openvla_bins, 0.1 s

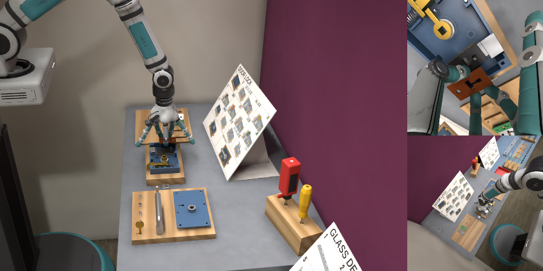R -140 12 1570, -2 84 54, -12 -54 83, 31, tips 0 -25 146, 98 -32 141, 12 19 145, -12 18 145, -96 -31 142. Base. Camera 1713, 2 -86 -51

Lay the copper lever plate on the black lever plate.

127 134 126 128 128 128 25 128 128 128 128 128 128 128 128 128 128 128 128 128 128 128 128 128 128
